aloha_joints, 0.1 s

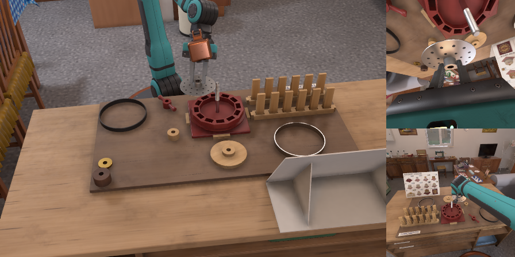R joints -28 -21 118 -26 57 48, 526 156 210, 58 -11 -81, 18 98 0, 29. Camera 1721 183 1049, -75 -3 -66, 0 100 -4
[-0.491, -0.364, 2.052, -0.453, 0.989, 0.832, 0.27]

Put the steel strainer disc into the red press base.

[-0.633, -0.358, 2.030, -0.501, 1.066, 0.966, 0.18]
